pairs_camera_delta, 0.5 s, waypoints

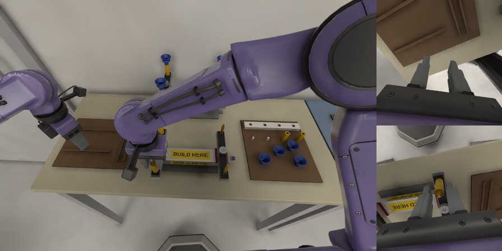R -105 113 528, 0 61 79, -100 -4 2, 30. L -338 47 546, 0 61 80, 80 47 -36, 38. Base. Camera 1464, 0 -61 -79

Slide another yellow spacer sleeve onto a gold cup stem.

R: position x=+63 y=-40 z=-20 | L: position x=+0 y=+0 z=+0 | base forward=+0 left=+0 turn_left=+0.0
